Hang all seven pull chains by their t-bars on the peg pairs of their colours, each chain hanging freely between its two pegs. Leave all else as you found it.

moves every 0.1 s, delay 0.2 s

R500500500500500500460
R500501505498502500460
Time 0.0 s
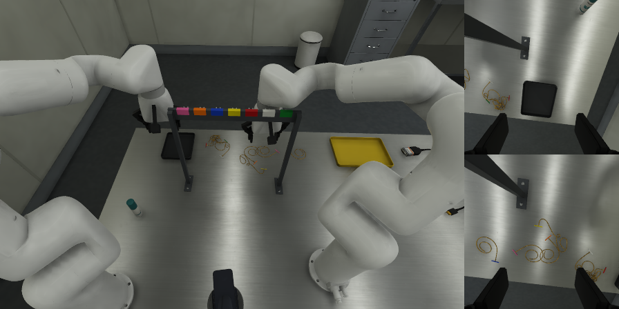C552 R529665400500600500401500489089e598570325 L439650398500600500401500489089e402565301

R500502514496505500460
R501504524492509500500
R501505531489513500460
R502507533487515500460
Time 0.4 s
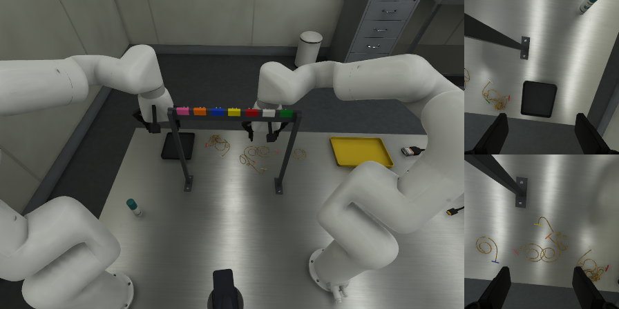C552 R529665404500600495400500495076e596572330 L439650398500600500401500489089e402565301

R502506531487515500460
R502507526487515501460
R502507520487516502463
R502509512487516503500
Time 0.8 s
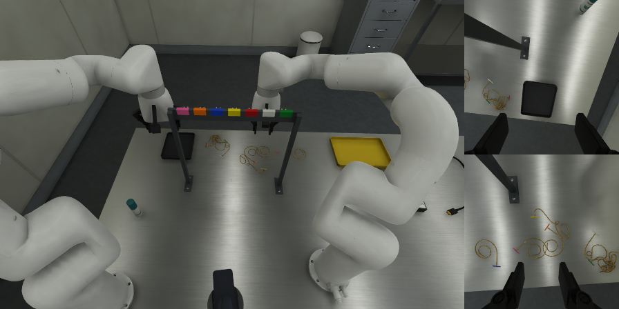C552 R530667416497597478401500515041e593583345 L439650398500600500401500489089e402565301

R502511505487516503500
R502513498488516504500
R502516492488516505500
R504518487488516506500
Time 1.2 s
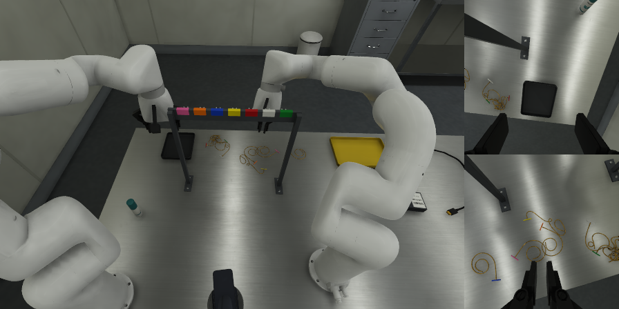C552 R531671419486592463407500536013e593591352 L439650398500600500401500489089e402565301

R503522484488516507500
R502523482488515507500
R502523482489515507500
R501520484492512507500
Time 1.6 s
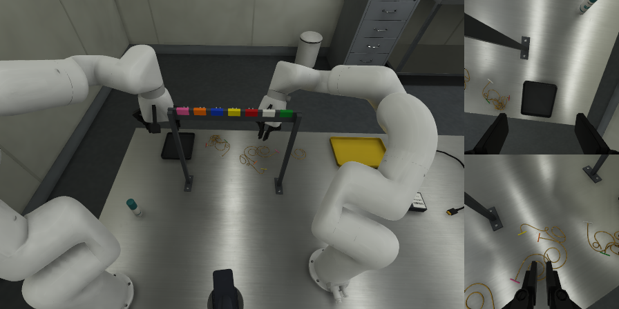C552 R532679413470584454416500555013e599595353 L439650398500600500401500489089e402565301

R501516487494510505500
R501510492497506503500
hold
hold
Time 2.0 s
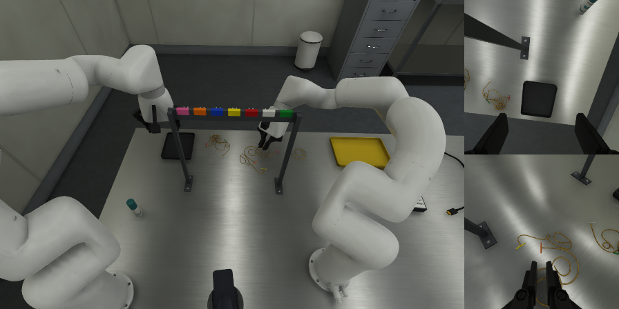C552 R532686408458577451424500565013e605597351 L439650398500600500401500489089e402565301

hold
R492503491
R485506483
R478511475
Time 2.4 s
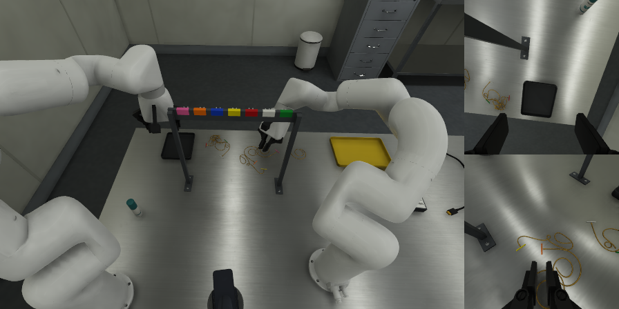C552 R532686407458577452425500566013e606597351 L439650398500600500401500489089e402565301

R479515476500500500500
R484519480e502505502
R488519486
R496516495
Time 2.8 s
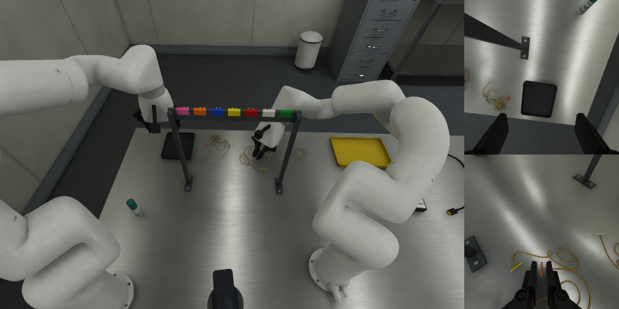C552 R524692398458576451424501565013e606597351 L439650399500600500401500489089e402565301

R498511498
R500507499
hold
R500504500500500500493
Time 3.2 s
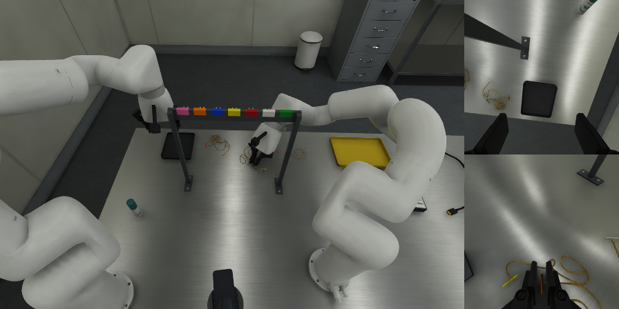C552 R523696397458576451425500566013e606598352 L439650398500600500401500489089e402565301

R500504500500500500493
R500504500500500500493
R500504499500500500494
R501504499500500500494
hold
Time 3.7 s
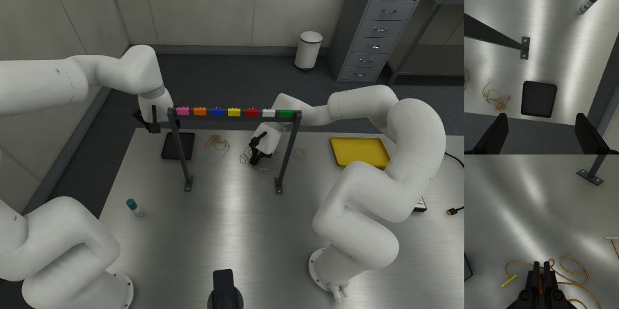C552 R522695397458577452424500566002e606598352 L439650398500600500401500489089e402565301

R501504499
hold
hold
hold
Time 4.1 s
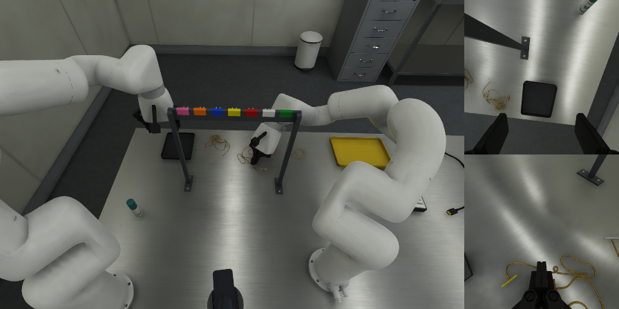C552 R523696397458576451424500566000e606599352 L439650399500600500401500489089e402565301

hold
R500502499500500500513
R500500499
R500499499
R501497500
R503489504
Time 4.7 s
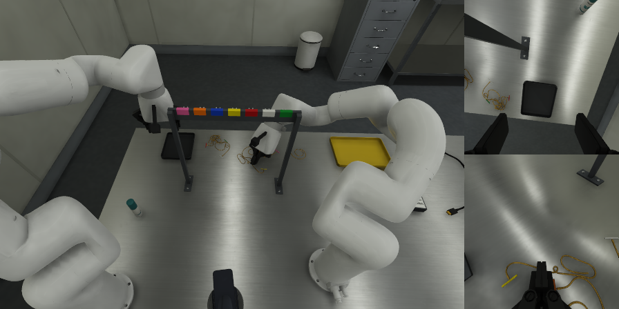C552 R523696397458576451425500566000e606599352 L439650398500600500401500489089e402565301

R507480509
R515476519
R522480524
R522487525
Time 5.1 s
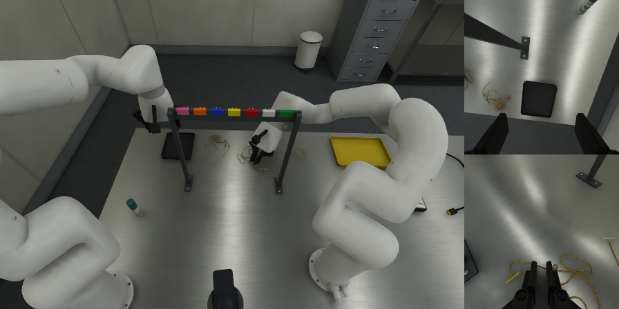C552 R524691399458577451424500566013e606597350 L439650398500600500401500489089e402565301

R517492519
R508497510
hold
R500500501
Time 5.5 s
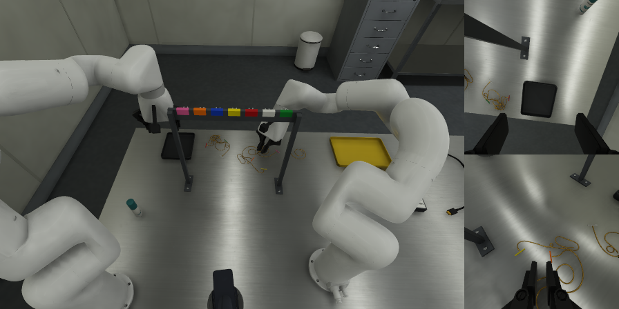C552 R532686407458576451424500566013e606598351 L439650398500600500401500489089e402565301

hold
hold
R491503495500498500500
R481506489500496500500
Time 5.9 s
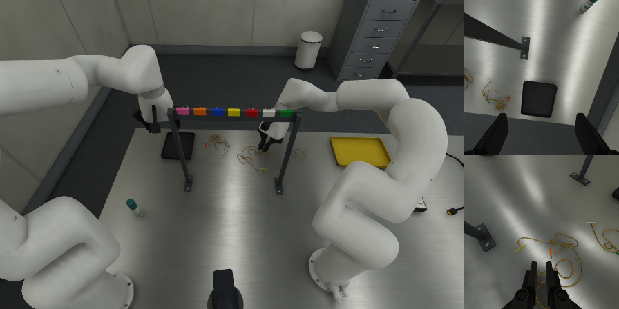C552 R532686408458576451424500566013e606598351 L439650398500600500401500489089e402565301

R472512483500493500500
R473515485501494500500
R479519489500495500500
R486519492
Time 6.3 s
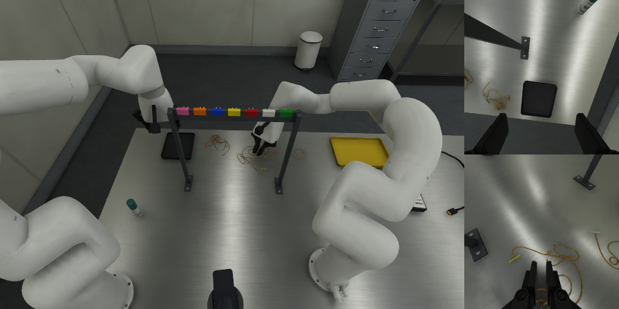C552 R524690403461576449420500560013e603599354 L439650398500600500401500489089e402565301

R494516496500499500500 L500500500
R499512499
hold
hold
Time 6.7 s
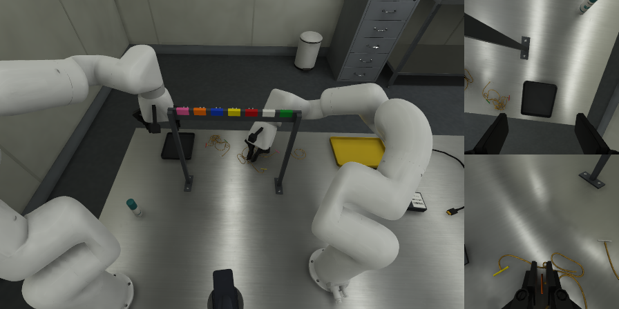C552 R520696401462576447419500558013e601602356 L439650398500600500401500489089e402565301

R499504499500500500493
R499504499500500500493
R499504500500500500493
R500504499500500500495
R501504499500500500495
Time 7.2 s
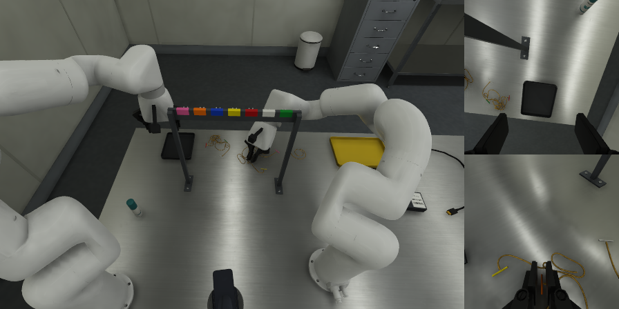C552 R520696401463576447419500558006e601602357 L439650399500600500401500489089e402565301

hold
hold
hold
hold
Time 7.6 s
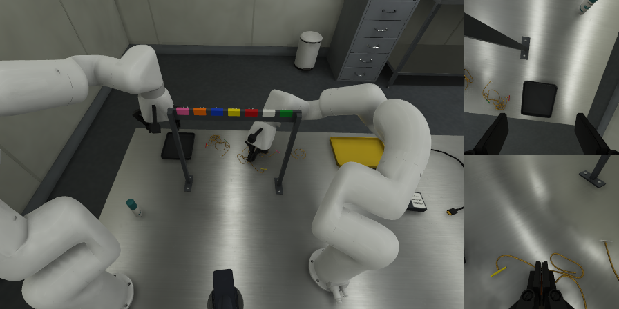C552 R520696401462576447419500558002e601602356 L439650399500600500401500489089e402565301

hold
R501496500500502500500
R501487501500505499500
R500473503499509499500
R499463505499511499500
R500456507498513499500
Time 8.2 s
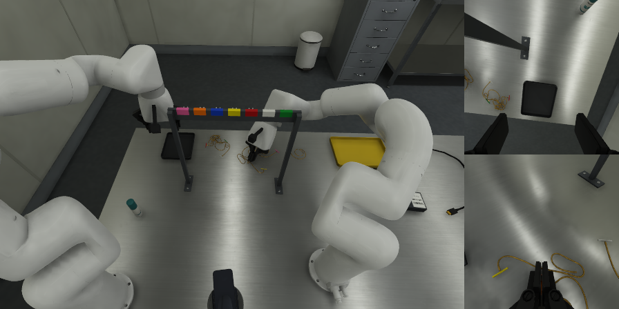C552 R520693401461576449421500561001e602599354 L439650398500600500401500489089e402565301

R499449508498515499500
R497443508498517498500
R497442507498517498500
R495442508497517499500
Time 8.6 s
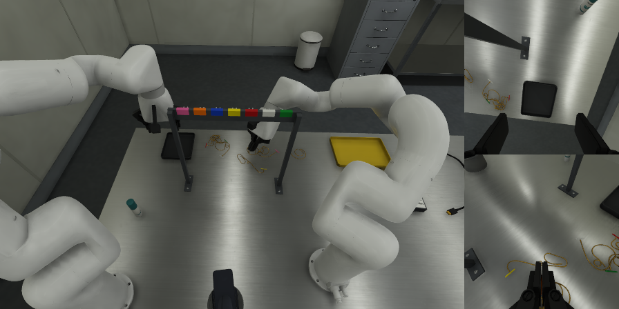C552 R520675404453576455434503575002e603589346 L439650398500600500401500489089e402565301

R495442508497517499500
R493441508497516499500e496479478
R491441507498516499500e494480478
R488443506497516500500
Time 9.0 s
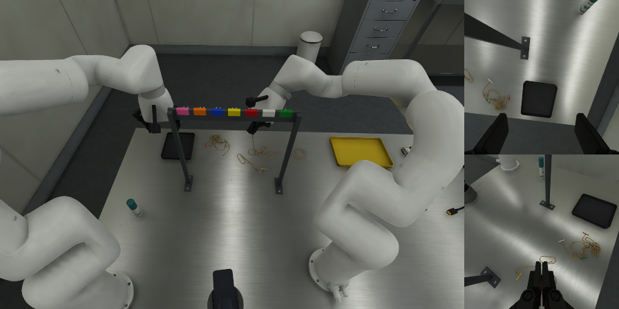C552 R518653407446576465453507588002e602579337 L439650398500600500401500489089e402565301

R486442505497516500500
R481445502497515500500
R478446501498515499500
R471451497498514499500
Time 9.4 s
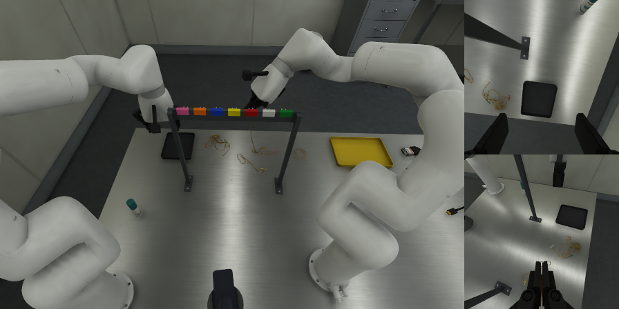C552 R513631409440576475473510596002e598572329 L439650398500600500401500489089e402565301

R465454494498514500500
R458464487498512500500
R454470482499511501500
R452480476499508500500
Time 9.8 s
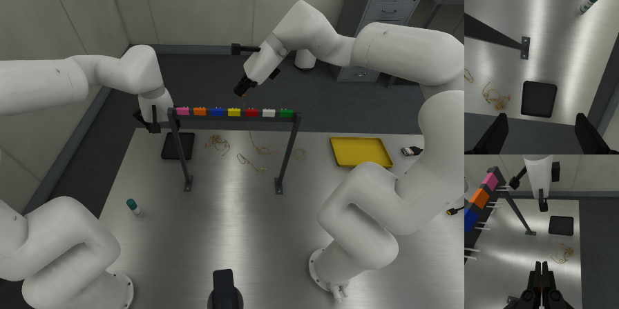C552 R501612407437576484492514599002e590566322 L439650398500600500401500489089e402565301

R454487473499507500500
R460494472
R468498473500503501500
R479501479
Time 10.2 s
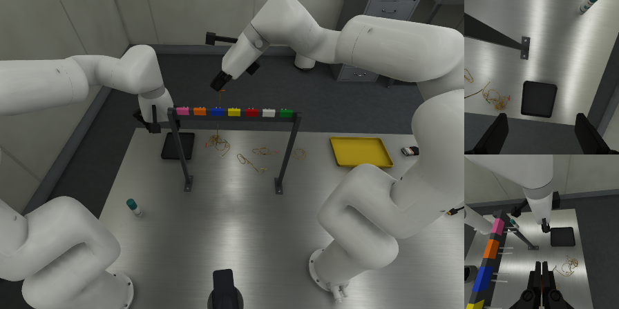C552 R484605398436576490502515599002e581562314 L439650398500600500401500489089e402565301

R486501484
R493501491
hold
hold
